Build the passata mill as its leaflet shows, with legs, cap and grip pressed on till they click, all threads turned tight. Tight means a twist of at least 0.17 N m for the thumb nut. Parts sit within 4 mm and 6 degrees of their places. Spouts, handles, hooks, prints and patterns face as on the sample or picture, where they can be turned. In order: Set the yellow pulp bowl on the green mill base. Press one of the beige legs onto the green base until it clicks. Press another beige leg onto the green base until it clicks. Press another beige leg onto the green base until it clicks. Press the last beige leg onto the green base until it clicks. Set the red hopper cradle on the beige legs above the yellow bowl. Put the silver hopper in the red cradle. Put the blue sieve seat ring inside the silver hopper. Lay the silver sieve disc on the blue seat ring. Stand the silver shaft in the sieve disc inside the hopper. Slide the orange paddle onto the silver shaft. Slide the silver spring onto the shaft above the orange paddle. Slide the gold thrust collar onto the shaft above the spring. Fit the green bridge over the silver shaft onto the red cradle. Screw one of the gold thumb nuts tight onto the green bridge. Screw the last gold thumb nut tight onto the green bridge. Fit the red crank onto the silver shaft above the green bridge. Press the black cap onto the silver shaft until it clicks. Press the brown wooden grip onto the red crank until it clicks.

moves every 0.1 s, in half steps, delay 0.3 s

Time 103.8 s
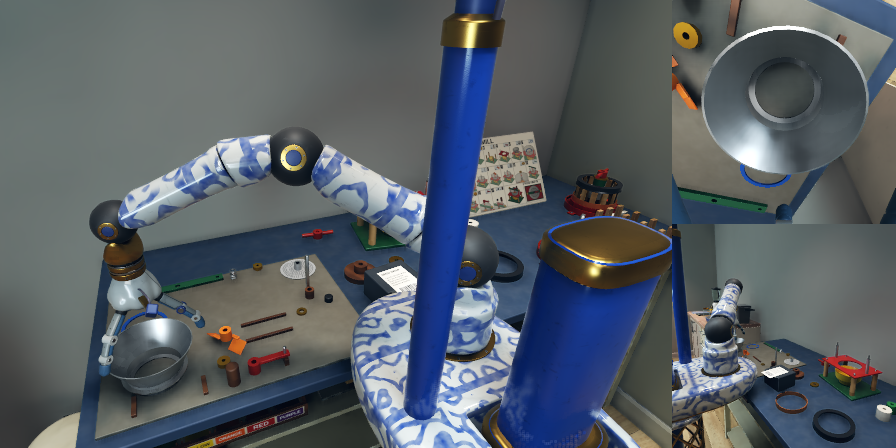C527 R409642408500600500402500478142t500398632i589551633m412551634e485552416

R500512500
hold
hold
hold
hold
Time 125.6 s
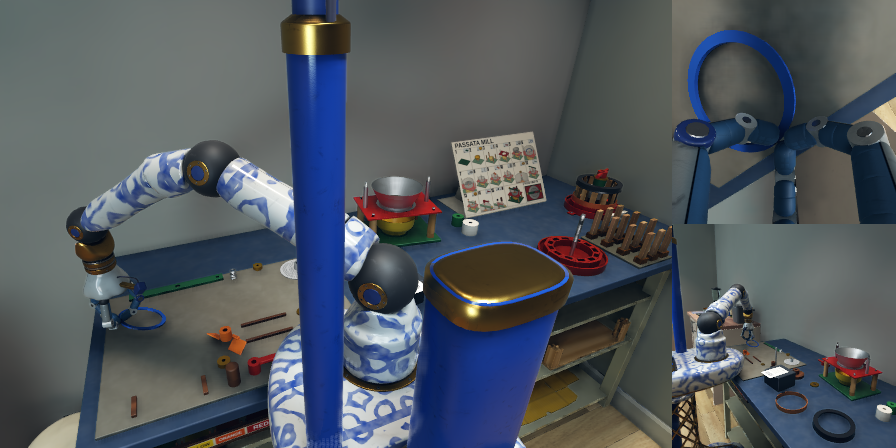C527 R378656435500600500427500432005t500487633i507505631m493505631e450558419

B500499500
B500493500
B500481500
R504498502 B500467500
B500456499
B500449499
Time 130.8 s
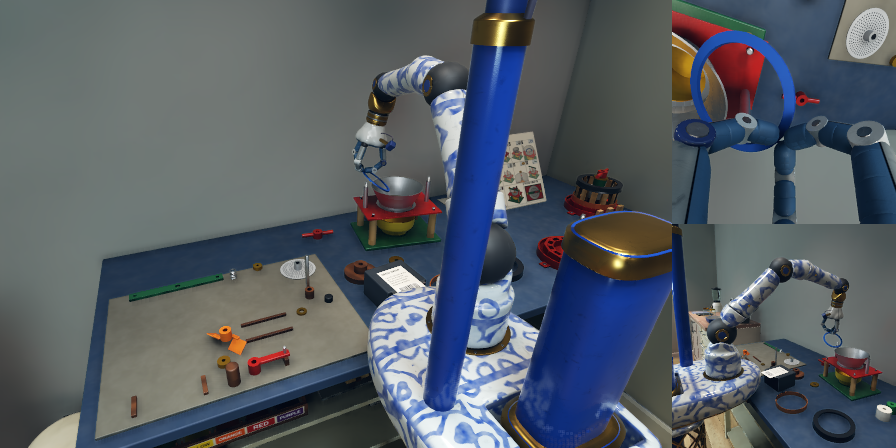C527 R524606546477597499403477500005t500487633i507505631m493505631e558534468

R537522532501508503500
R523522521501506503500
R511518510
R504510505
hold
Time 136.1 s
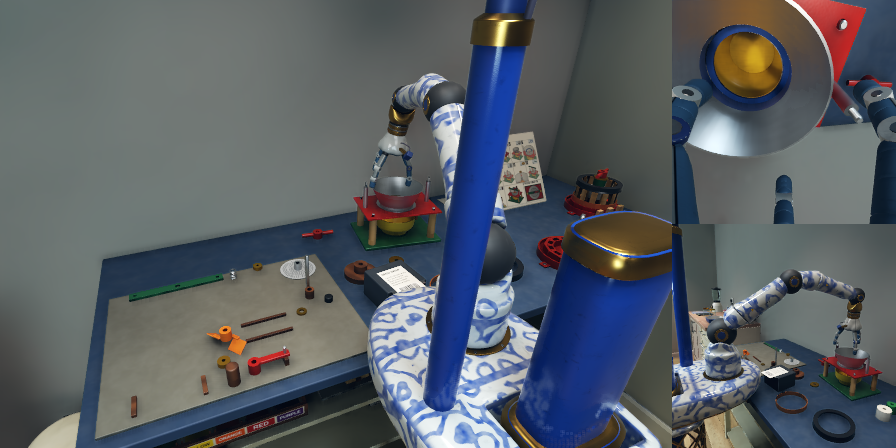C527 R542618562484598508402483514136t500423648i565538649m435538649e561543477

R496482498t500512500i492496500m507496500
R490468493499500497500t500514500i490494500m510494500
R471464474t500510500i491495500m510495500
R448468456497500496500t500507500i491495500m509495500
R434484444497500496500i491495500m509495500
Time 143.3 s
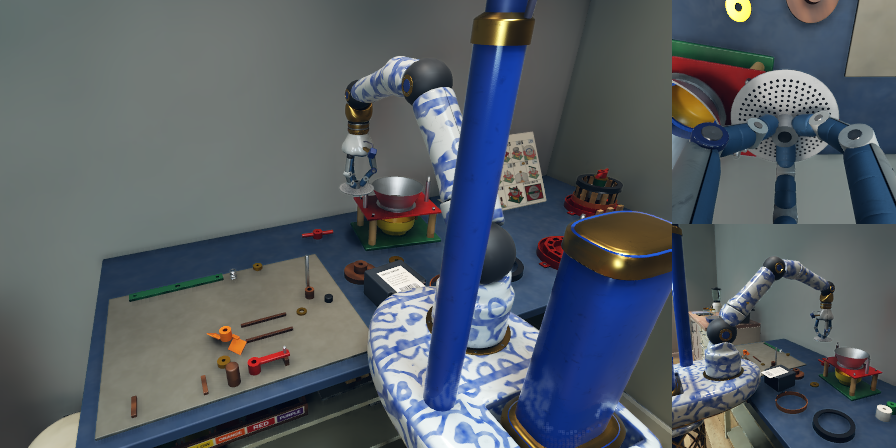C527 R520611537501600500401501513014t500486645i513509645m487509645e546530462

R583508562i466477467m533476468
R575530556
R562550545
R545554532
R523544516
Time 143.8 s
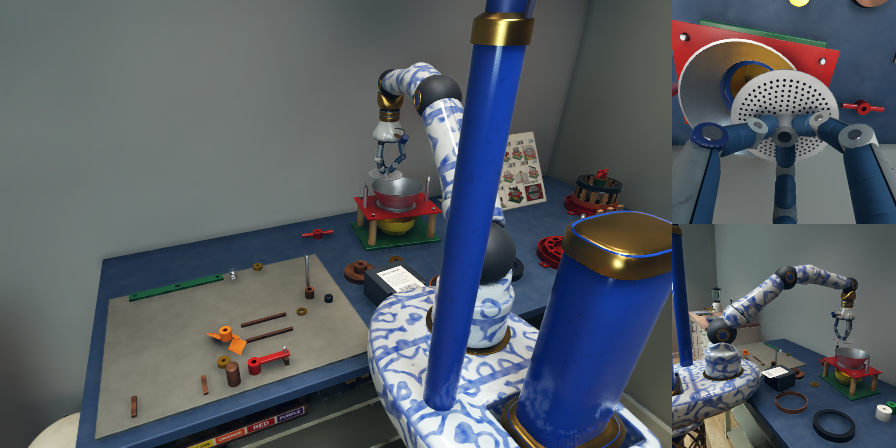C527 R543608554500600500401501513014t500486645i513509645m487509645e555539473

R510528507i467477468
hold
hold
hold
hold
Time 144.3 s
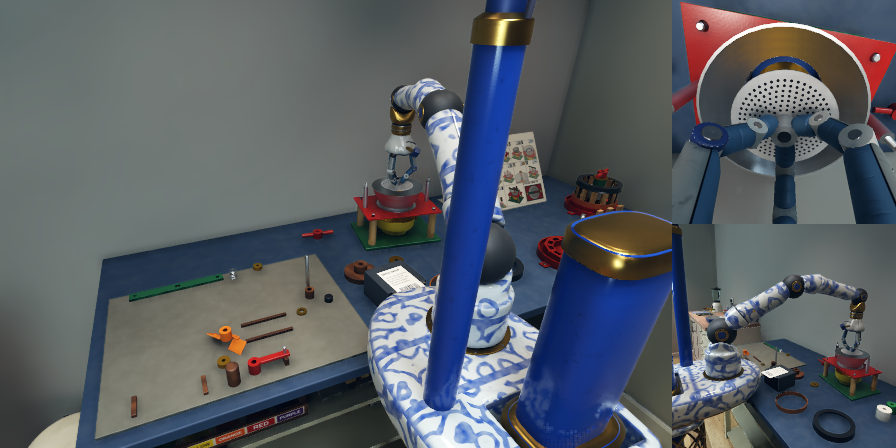C527 R552619561501600500401501513014t500486645i513508645m487509645e559548480

hold
hold
R498500499
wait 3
R501516498
R501536498
R500548500
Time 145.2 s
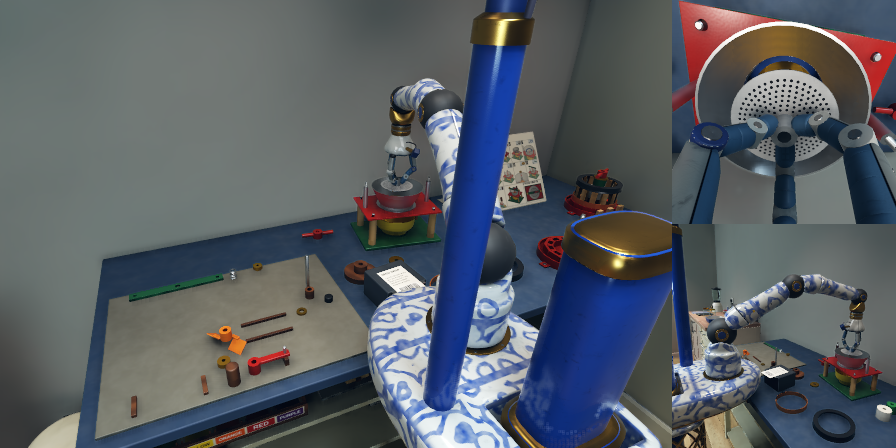C527 R552620560501600500401501513014t500486645i513508645m487509645e559548480

R502552501501500498500
R501542498i467476469m533476469
R501528498
R500522500
R500520500
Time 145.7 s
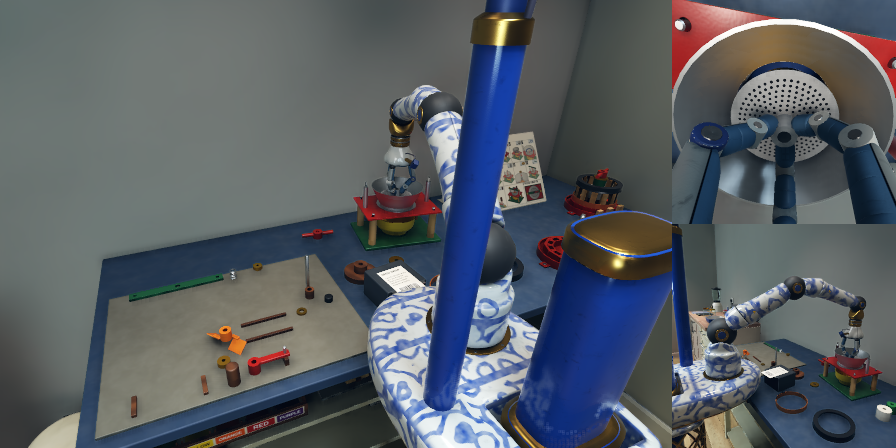C527 R552630560501600500401501513014t500486645i513508645m487509645e559550481

R500518500
R500516500
R500510500
hold
hold
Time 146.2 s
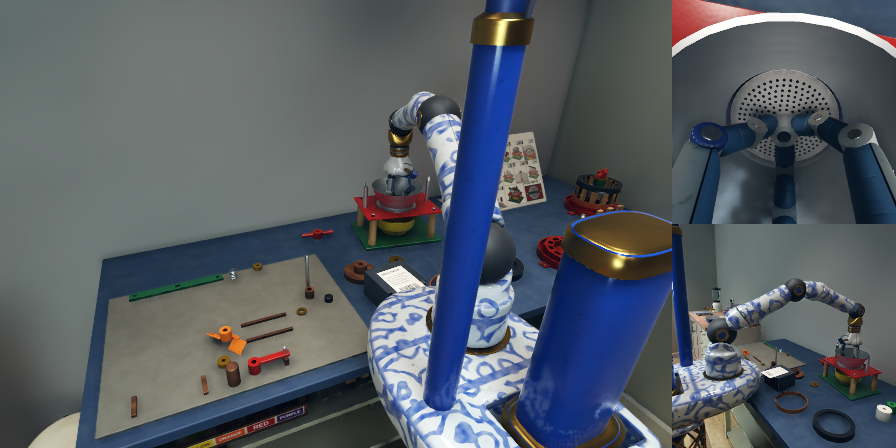C527 R552637560502600500401502513014t500486645i513508645m487509645e559552482

Rt500517491i481486487m519486487
Rt500501500i499500500m501500500
Rt500499500i501500500m499500500
Rt500499500i501501500m499501500
Rt500499499i501500499m499500499
Rt500498499i502501499m498501499
Rt500493500i506503500m494503500
Rt500491500i507504501m493503501
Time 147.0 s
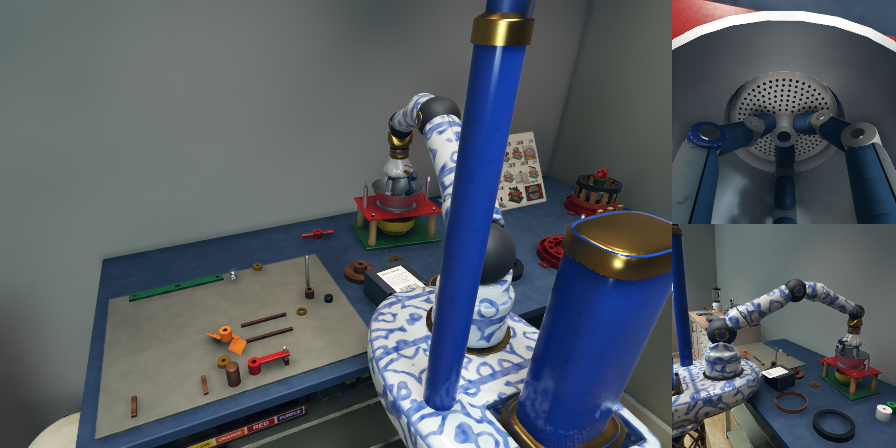C527 R552638560502600500401502513019t500483646i515509646m485510646e559552482

Rt500494501i505502501m495502501
Ri502501501
R500488500m499500501
R500468500
R496442495
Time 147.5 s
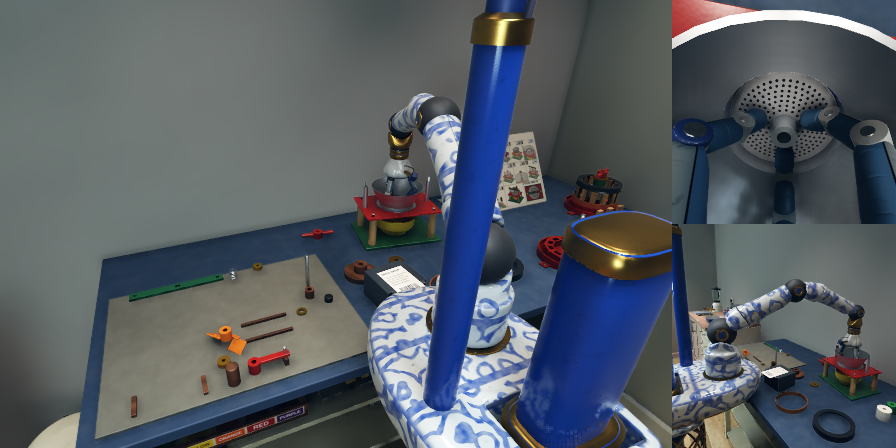C527 R552638560502600500401501513034t500475646i521512646m479513646e559552483

R491420487
R477416470
R457432447
R444452429498502499500
R437468421
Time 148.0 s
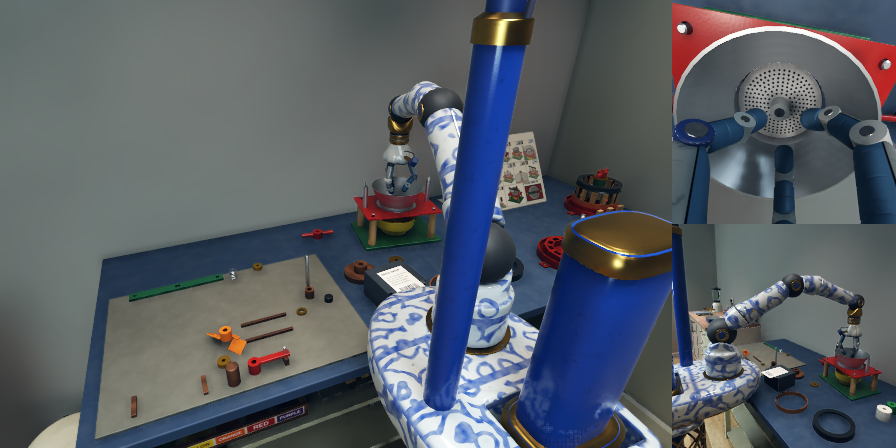C527 R551626559501600501401501513035t500475646i521513646m478513647e558547479

R433482419497502501500e473448439
R433492416e474456440
R433500416
R434504417499502502500
R433506419
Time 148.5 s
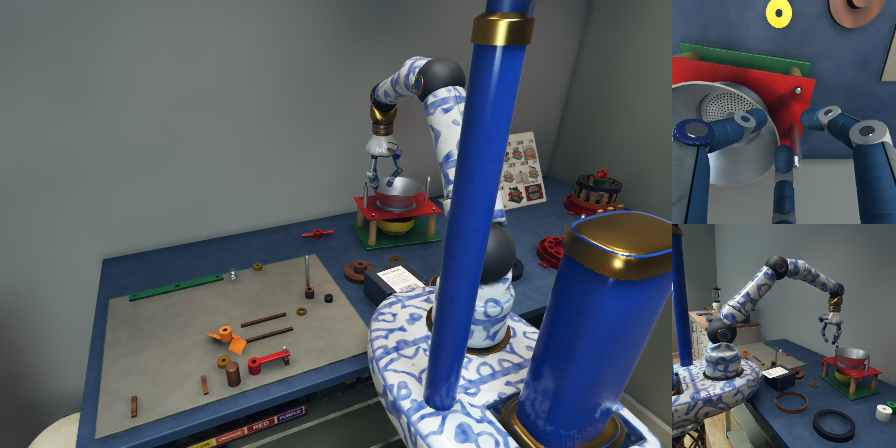C527 R534613538501600501401501515034t500475646i521513646m478513647e553530464

R433510416
R433514416498502499500
R433516419
R435518420
R433522419499502502500
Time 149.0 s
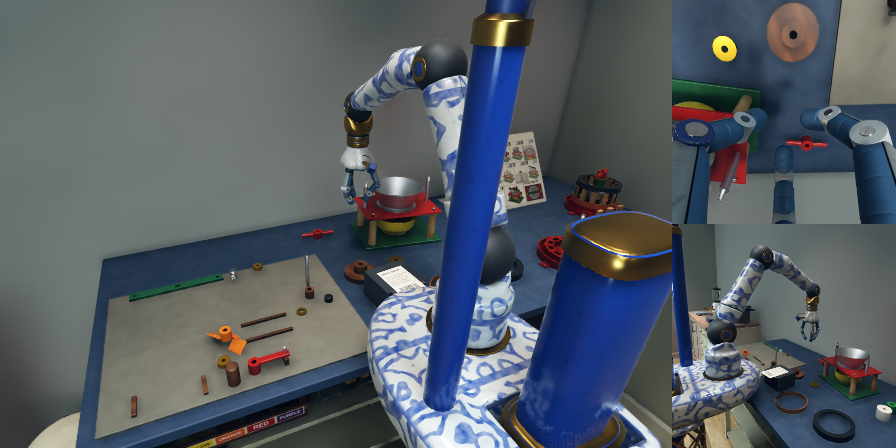C527 R515616515501600501401501516034t500475646i521513646m478513647e548521449

R433524419
R435524420
R438528424497502501500
R442530428
R454528441
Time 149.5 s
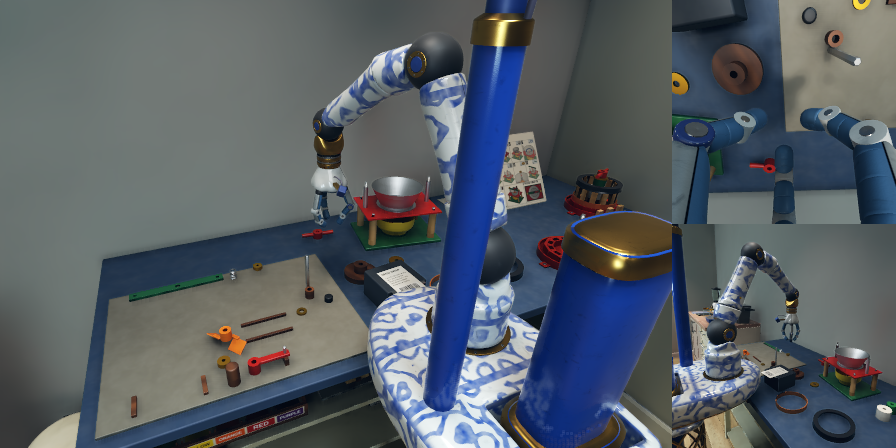C527 R497622492501600501402501518034t500475646i521513646m478513647e543518440

R471524460499500502500
R483516480
hold
hold
hold
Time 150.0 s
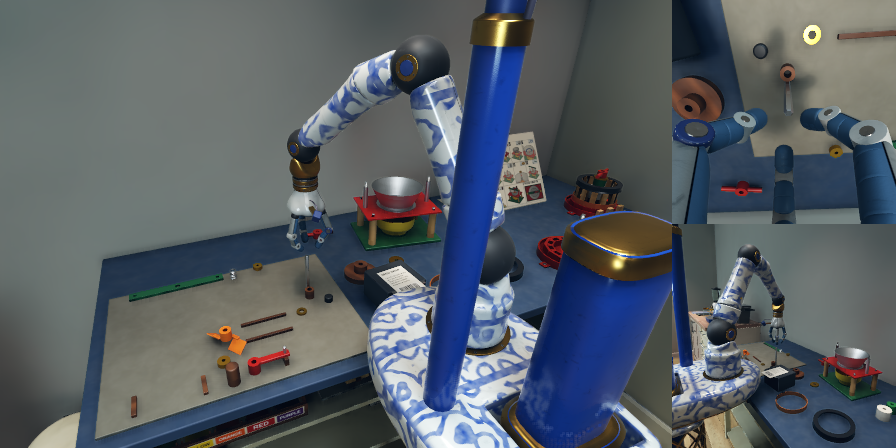C527 R484629477500600500402500519034t500475646i521513646m478513647e537519437

hold
R500520500t500502500i499499500m502499500
R500542500503500499500t500504499i494497498m506496498
R500562500t500501500i499499500m502499500
R501572498t500505498i494496497m507496497
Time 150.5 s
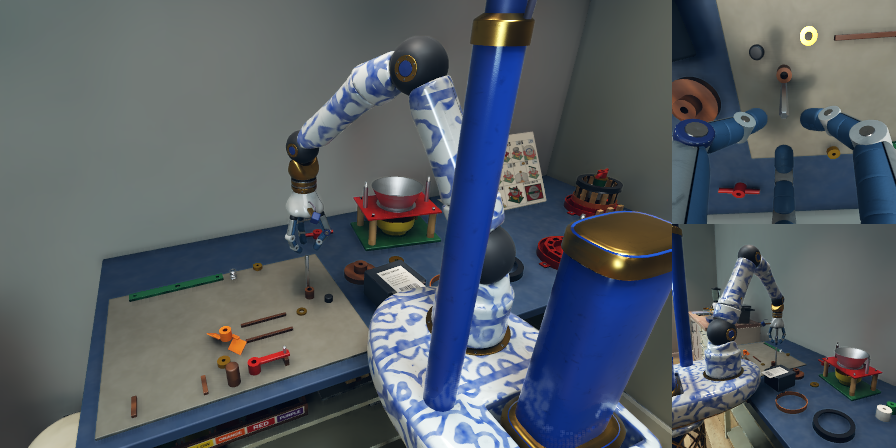C527 R484630476500600500402500519034t500475646i521513646m478513647e537519437

R502570501t500500501i502501501m498501501
R502562501m498501501
R500546500t500498501i503502502
R500528500
R500512500
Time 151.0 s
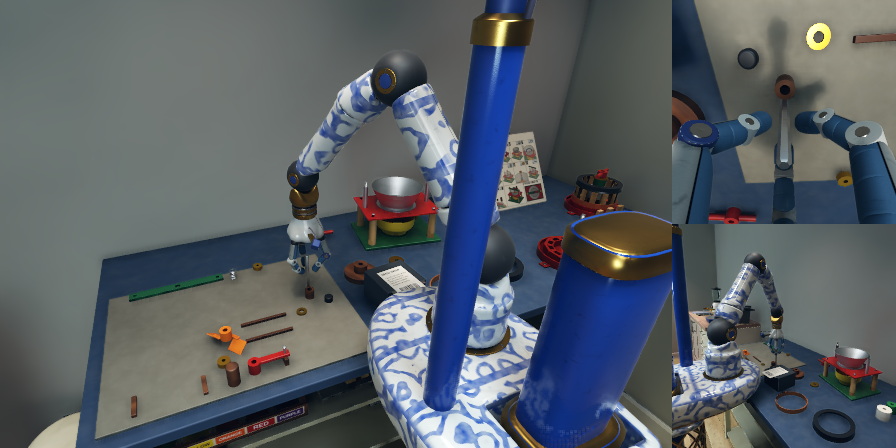C527 R484648476501600501402501519025t500479646i518510645m483510646e530525442

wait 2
Rt500502500i498499500m503498500
Rt500504500i496497500m505497500
Rt500504500
Rt500504500i496497500m505497500
Rt500504500i495498500m505497500
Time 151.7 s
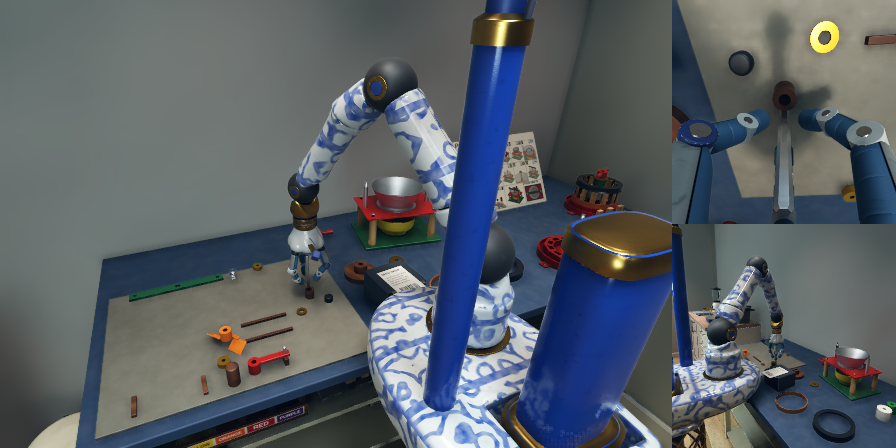C527 R484653476500600501402500519030t500478646i520511647m480511647e526528445

Rt500504500i495498500m505497500
Rt500504500i495498500m505497500
Rt500504501i495497500m505497500
Rt500504501i495497500m505497500
Rt500505500i495497500m505497500
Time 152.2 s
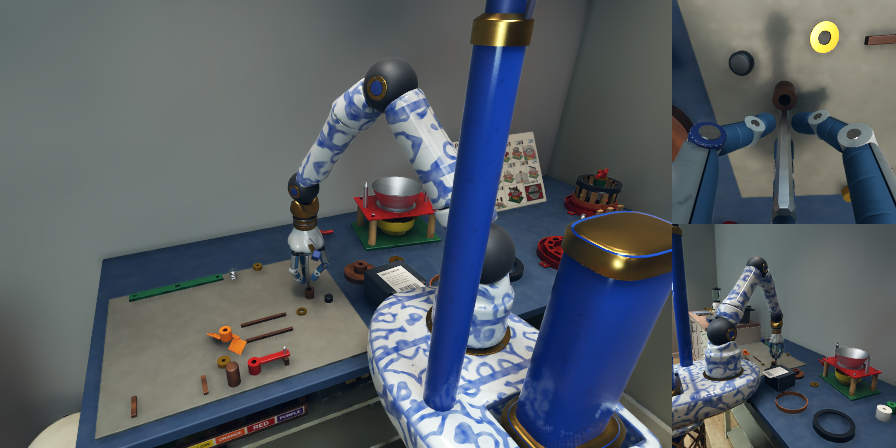C527 R484653476500600501402500519015t500484646i514508647m488507647e526528445

Rt500502499i498499499m503499499
Rt500514492i483490488m518490487
Rt500525483i469482473m531482472
Rt500532475i462478460m538478459
Ri463479462m537479461
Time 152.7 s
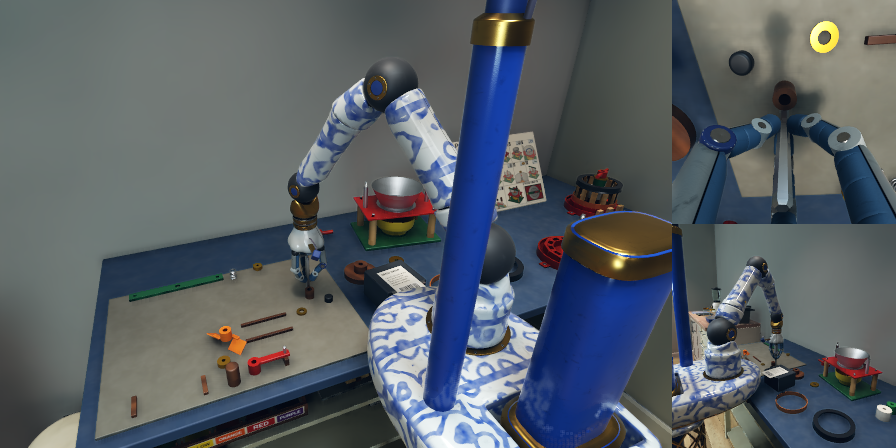C527 R484653476500600501402500519006t500488648i510506648m491505648e526528445

Rt500530477
R500496500t500529478
R500478500
R502460501
R504448502
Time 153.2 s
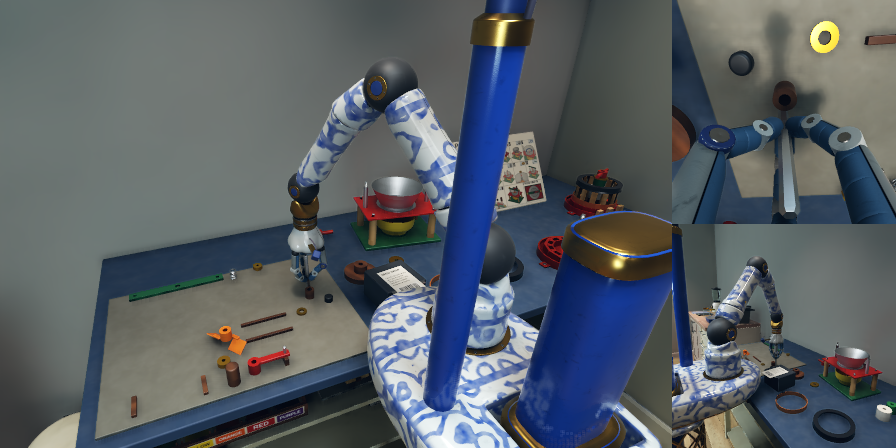C527 R484653476500600501402500519002t500491645i508505646m493504646e526528445

R507444508500502500500
R522444527500506500500
R539444547500512500500
R551446562498514499500
R556446571498516499500
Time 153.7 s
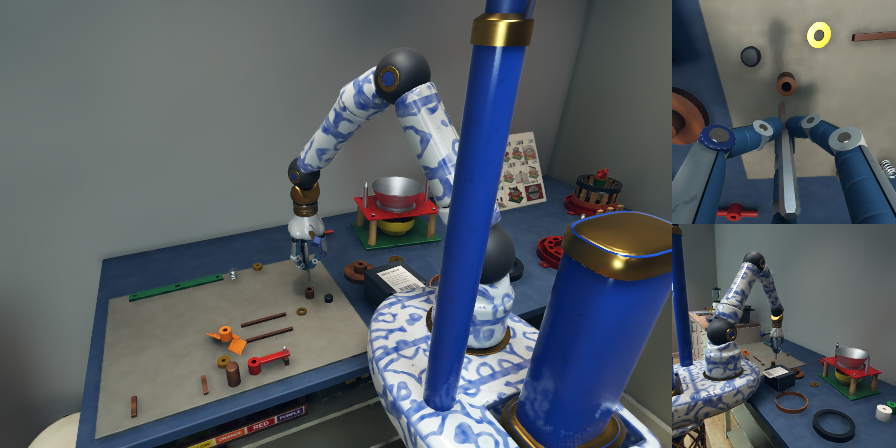C527 R484642477500600501402500519002t500491645i508505646m493504646e532524441

R559448575500516500500
R559450573500516500500
R561452574500516500500
R561456574501516498500
R560458576501516498500
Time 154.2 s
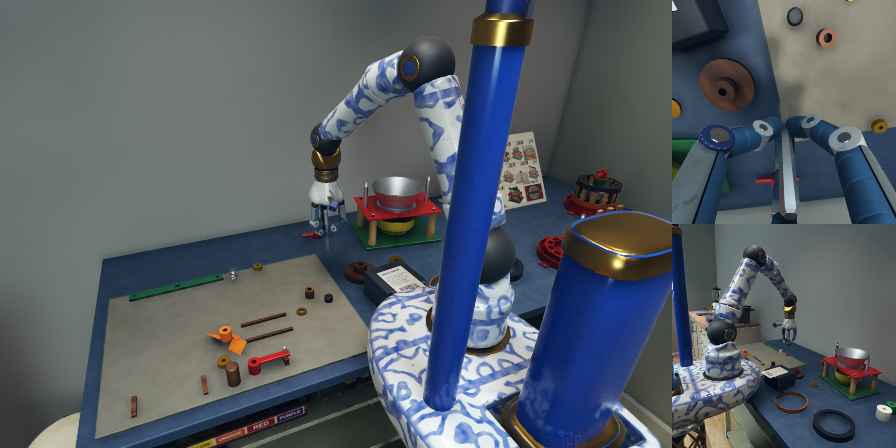C527 R498627494500600500405500532002t500491645i508505646m493504646e542520442

R560460576500516500500
R563462579500516500500
R566466578501516498500
R564470577501516498500
R565472580500516500500
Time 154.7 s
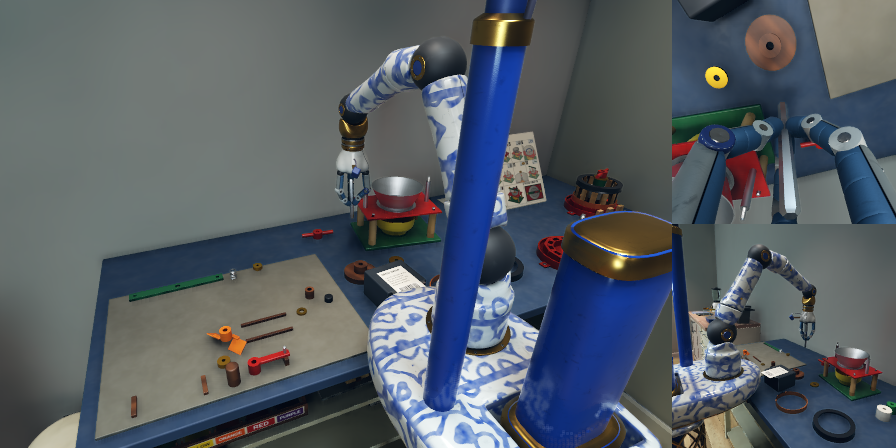C527 R515615515500600500411500547002t500491645i508505646m493504646e548521447

R567478581502516501500t500528479i463478461m537478460
R567484581502516501500
R567494581500516500500
R565508580501516498500
R558528572503516499500
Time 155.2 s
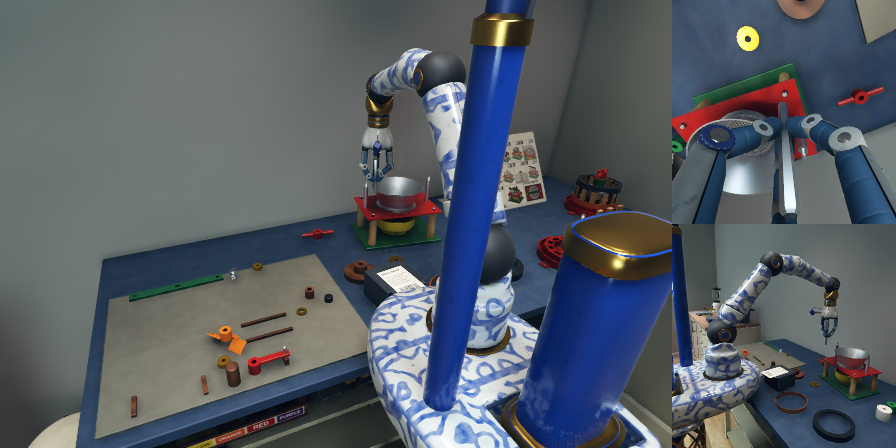C527 R533607537500600500420500560002t500491645i508505646m494504646e551528460

R549542558502514501500
R532544539502510501500
R514536521503506499500
R504516506501504498500
R500502500
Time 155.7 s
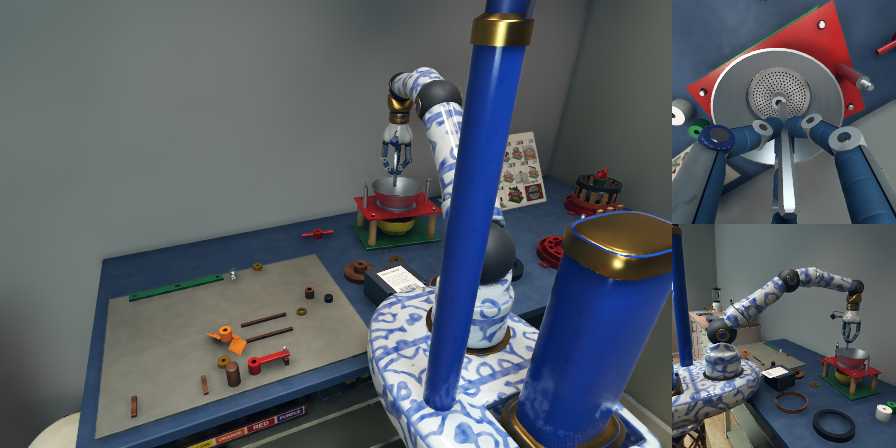C527 R550611557500600499430501571002t500490645i508505646m493504646e557544477

hold
hold
R500516500504500505500
R499534502507500508500
R500532500e497494496
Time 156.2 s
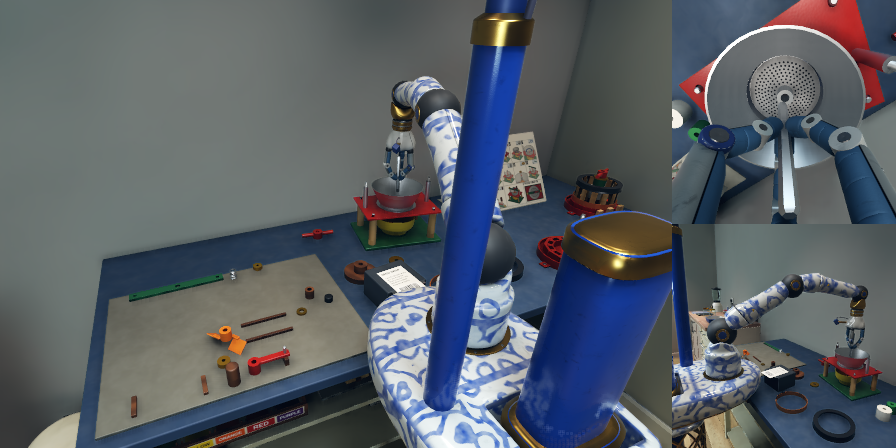C527 R552616560501600499432501573002t500490645i508505646m493504646e557547479

R500526500
R500522500
R502522501
R501524498
R498530499t500528481i463479463
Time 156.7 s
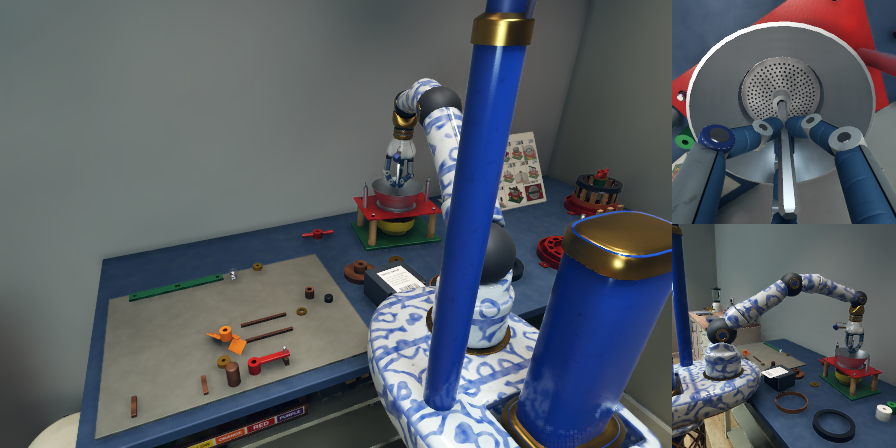C527 R552623560497600503432496573002t500490645i508505646m493504646e557546479

R498530499t500530478i464479464m536479462
R498528499
hold
Ri467479466
R496524500
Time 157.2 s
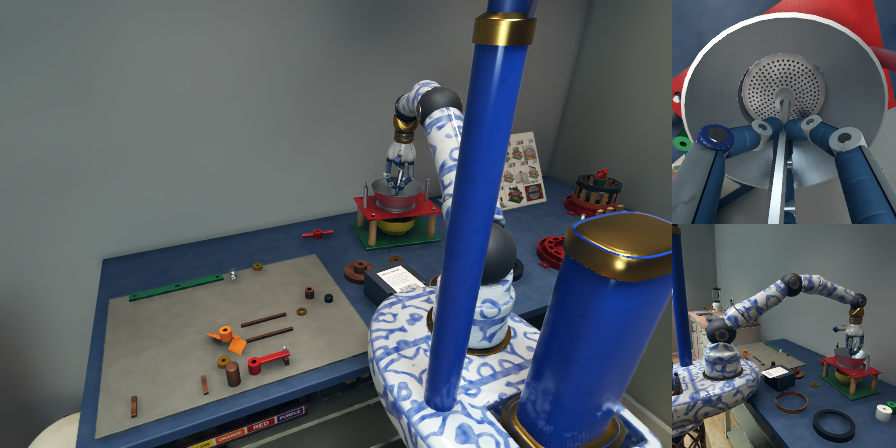C527 R553625561497600504432495573002t500490645i506505644m492503646e557546479

R496516500
R496506498
R498482499
R499472497503498499500
R496476498505494494500
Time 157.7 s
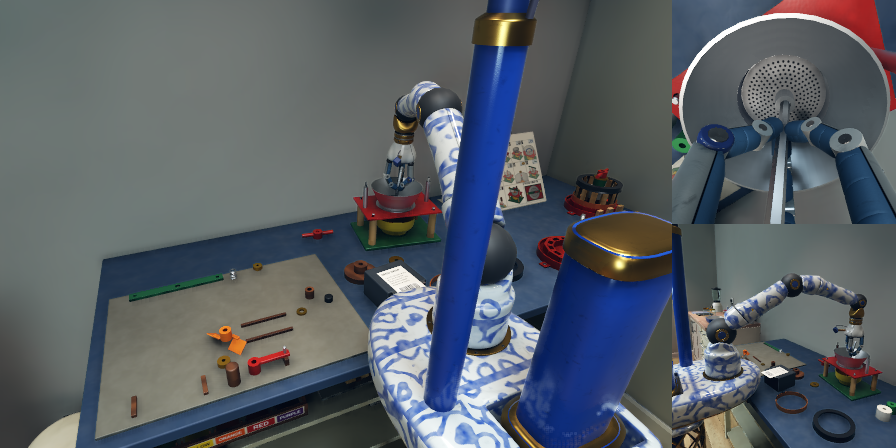C527 R552627560497600503432496573002t500490645i505506644m490502647e557547479

R497480496510492489500
R496480495512490486500
R494480495513490484500
R495486497511492488500
R497490496506496492500
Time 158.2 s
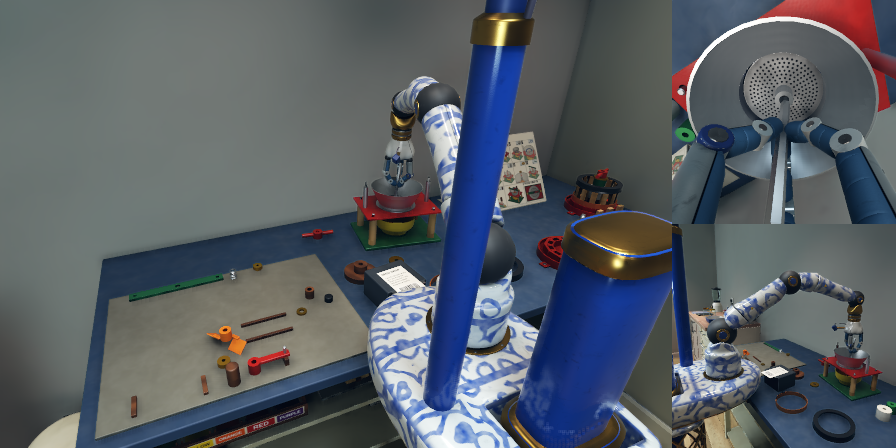C527 R552621560501600507429496571002t500490645i505506644m490502647e556543476

R499496497503498495500
hold
R500500500
hold
hold
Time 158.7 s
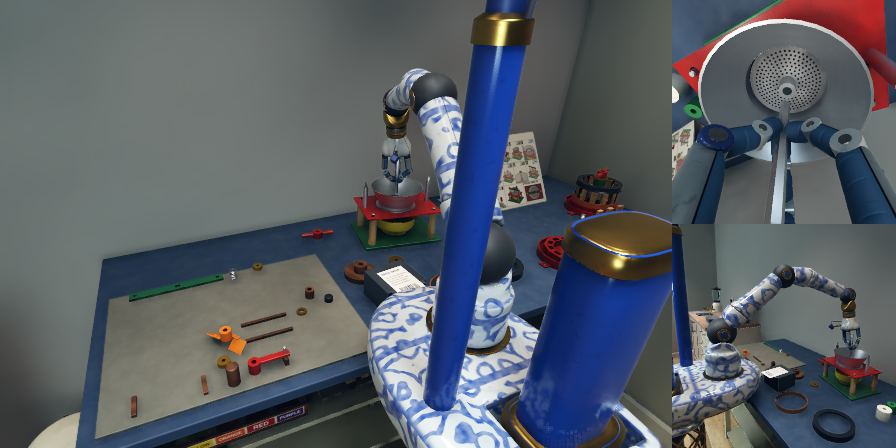C527 R551618559510598515425498566002t500490645i505506644m490502647e552538471

R500504500499494502500
R500510500497488501500i468477467m540481461
R502516501497484501500
R500518500499484502500
R501516498499490502500
R501514498499494502500
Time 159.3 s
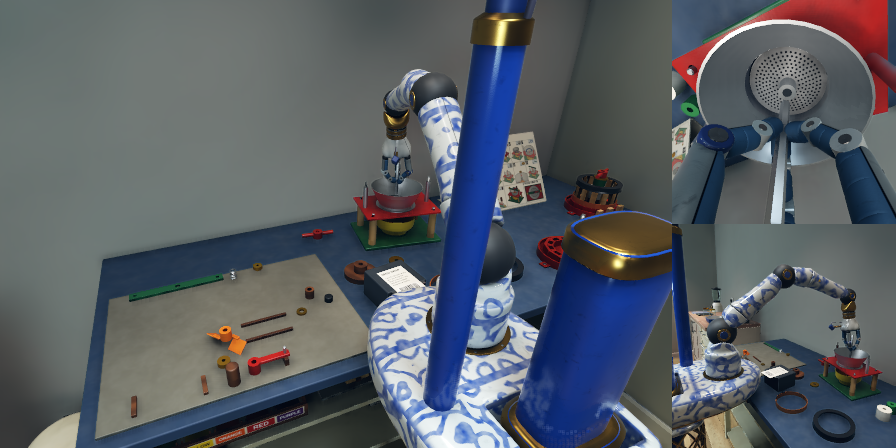C527 R551619560509598514422498562002t500490645i505506644m490502647e552538472

R500514500
R500512500500500500500
R500510500
R500508500
hold
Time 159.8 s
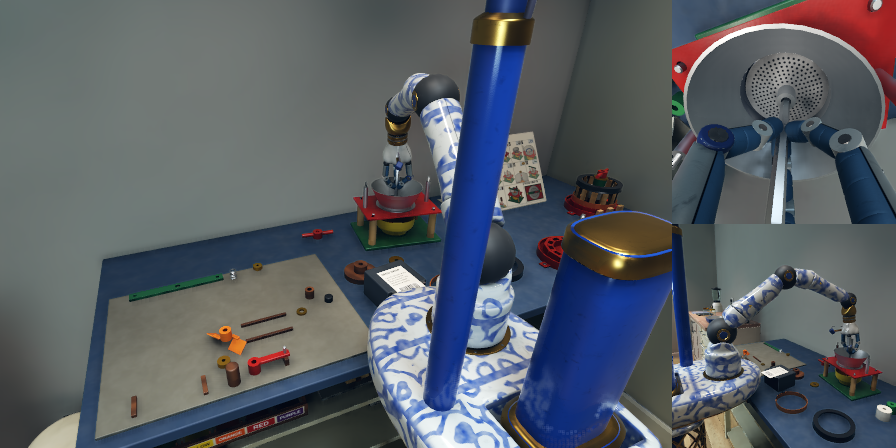C527 R551624559507599514416498555002t500490645i505506644m491503647e554539473

hold
hold
R500508500
R500516500
R504514502
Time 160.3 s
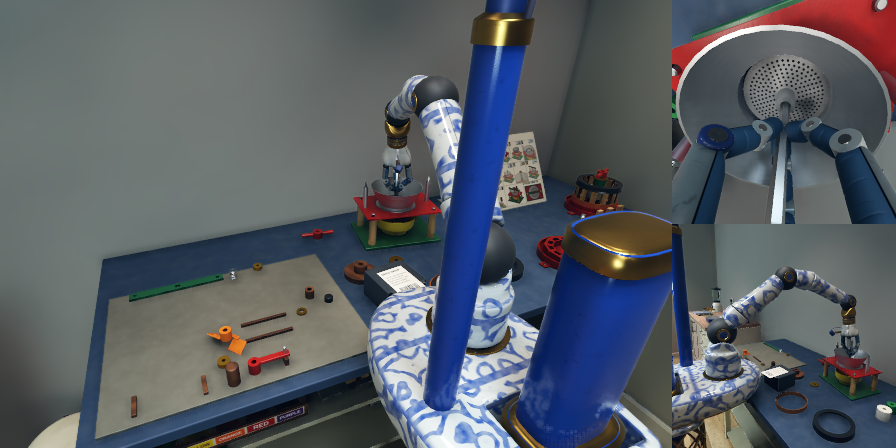C527 R551626560507599514417498555002t500490645i505506644m491503647e553540473

R505508503
R507504504
R507500504
hold
hold
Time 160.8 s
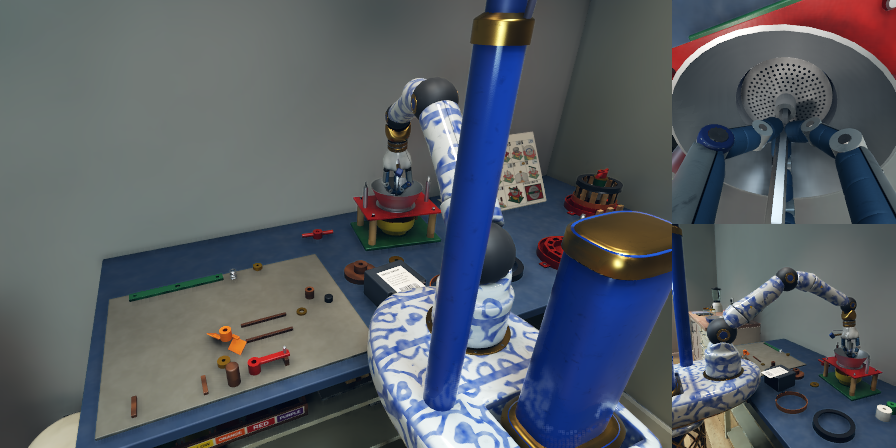C527 R552629560507599514417498555002t500490645i505506644m491503647e554541474

hold
R500500500t500516491i482486486m524489484
Rt500501500i499500500m501500500
Rt500499500i501500500m499500500
Rt500499499i501501499m499501499
Rt500498499i501501499m499500499
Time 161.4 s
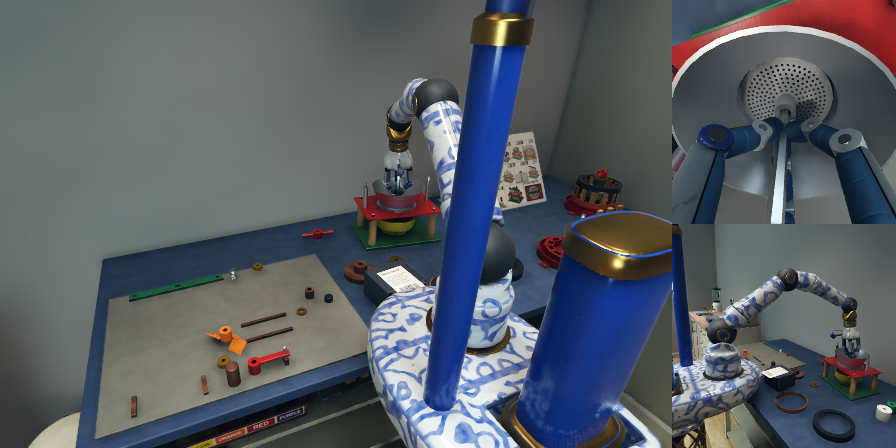C527 R552629560507599514417498555003t500490645i505506644m490503647e554541475

Rt500498499i502501499m499501499
Rt500490500i510504501m491507499
Rt500490501i511503502m492507499
Rt500493501m494506500
Rt500498501
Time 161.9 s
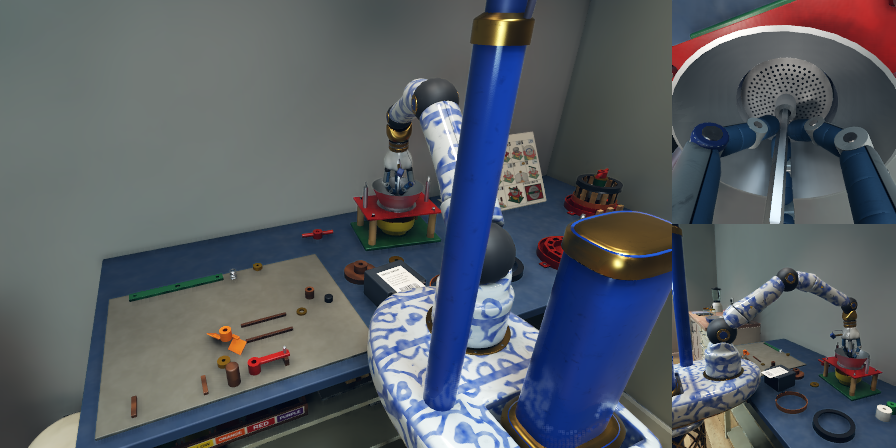C527 R552629560507599514417498555010t500486645i508508644m487504647e554541475

R501488498
R501468498
R500442500
R500414500
R500408500
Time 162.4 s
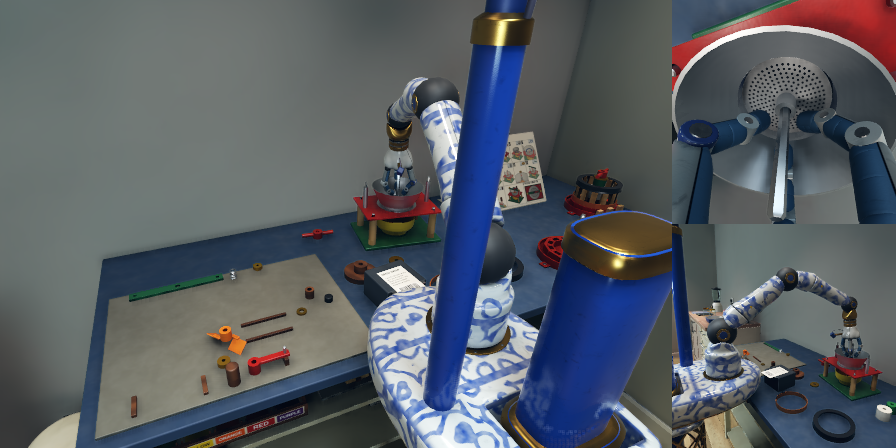C527 R552627560507599514417498555028t500478646i518511646m481511646e554541474

R500420500
R492444489
R478474473
R459494452497500501500
R444506433497498501500
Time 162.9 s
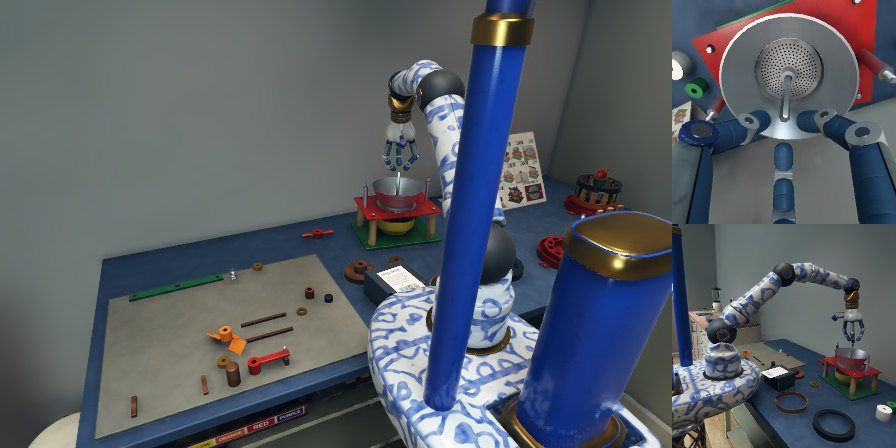C527 R552606560507599514417498555028t500478646i518511646m481511647e555537471

R434514422497498501500
R432516418
R431518420496498500500
R431520420495498502500
R431520420
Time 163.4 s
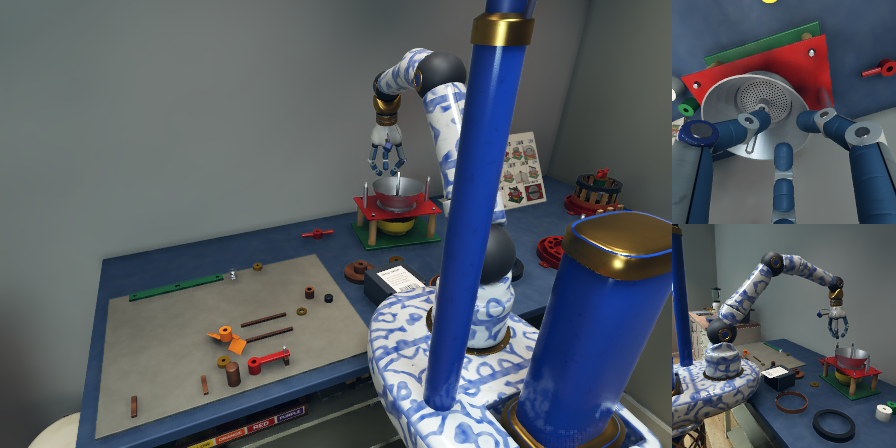C527 R538606543506599513416498554028t500478646i518511646m481511647e551527459

R432520418495498502500
R432522418
R433522421
R432522418496498503500
R432522418495498502500
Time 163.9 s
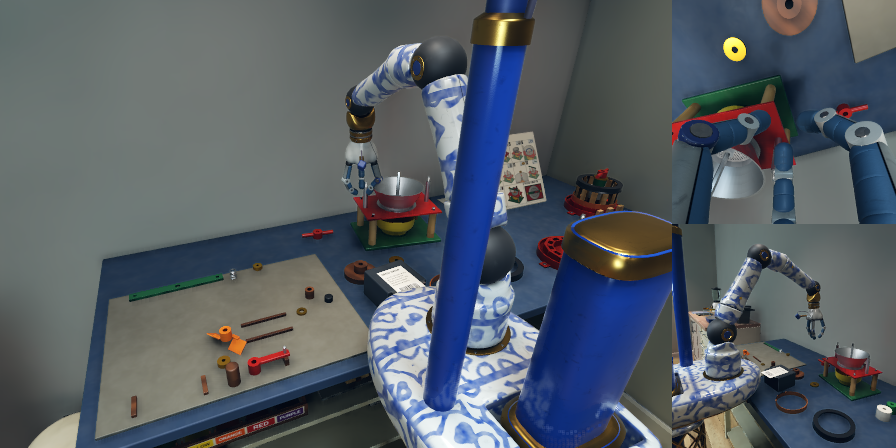C527 R519612521505599510415499553028t500478646i518511646m481511647e547520446

R433522421
R431522420496498503500
R432524418496498503500
R433524419496498503500
R433524421496498503500
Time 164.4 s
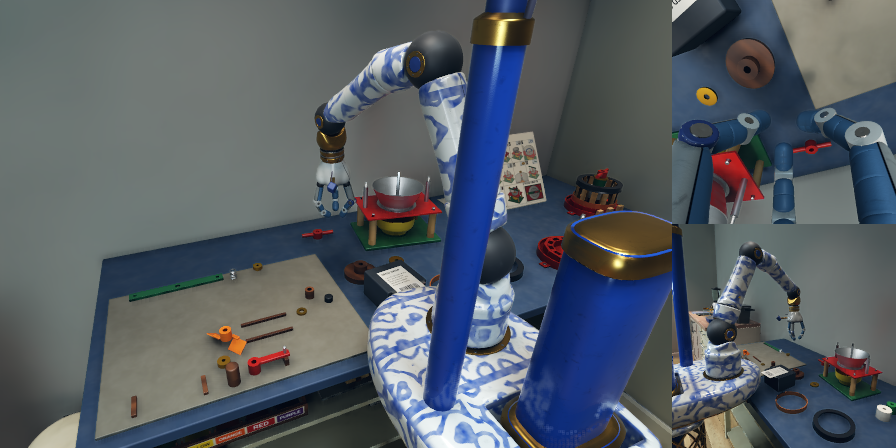C527 R500618498504600508415499552028t500478646i518511646m481511647e543518438

R433524421
R431526420497498501500
R433526419495498502500
R433526419e460514482
R433526421496498503500
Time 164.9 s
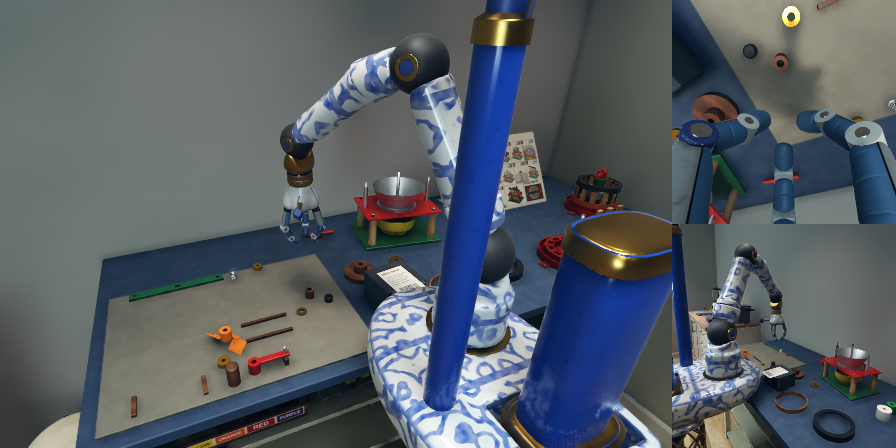C527 R481625476503600506414499551028t500478646i518511646m481511647e536518433

R433526421496498503500
R434526422496498503500
R435528420
R433530419496498503500
R434530422
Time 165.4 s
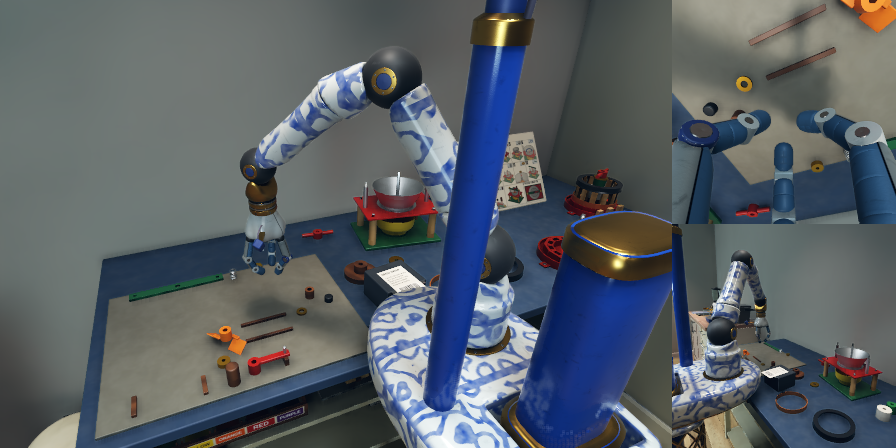C527 R462633453502600503413500550028t500478646i518511646m481511647e525523429

R441530430
R453528442496498503500
R466522460
R483514480
R495506493
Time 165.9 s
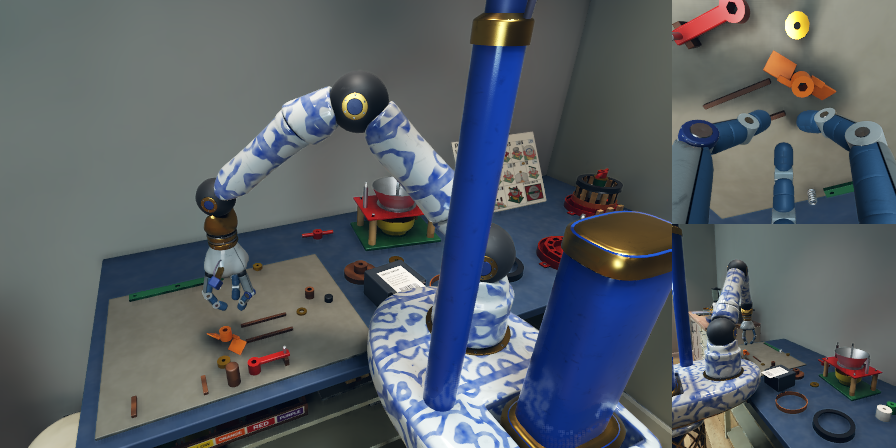C527 R445641432501600501412500548028t500478646i518511646m481511647e511531423

hold
hold
hold
hold
R499516502502502501500t500497500i504502500m497502500
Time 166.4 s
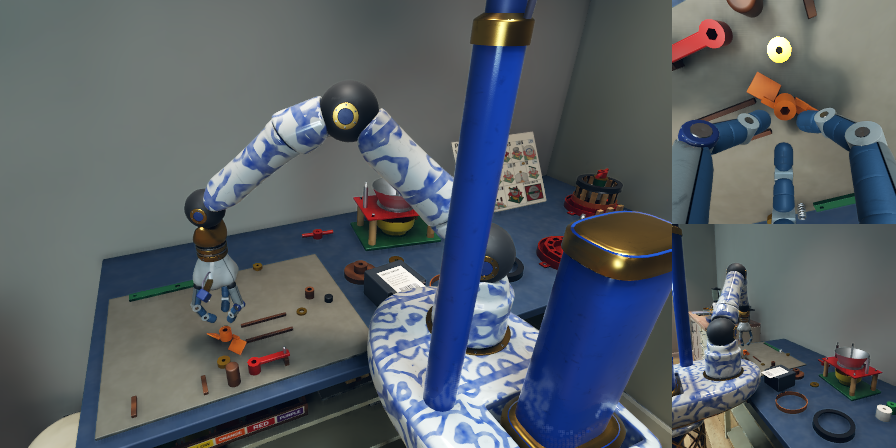C527 R441644428500600500412500548028t500478646i518511646m481511647e507535422

R498534504t500492500i508504500m493504500
R499546502m494504500
R501550503
R502538501
R500524500
R500512500
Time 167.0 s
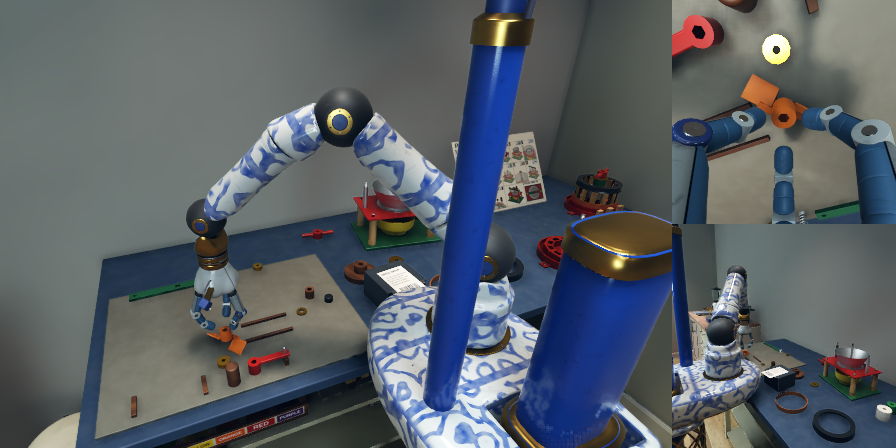C527 R441650429500600501413500549040t500472646i524514646m476514647e504538422

hold
hold
hold
Rt500504500i497498500m504497500
hold
Rt500504500m504497500
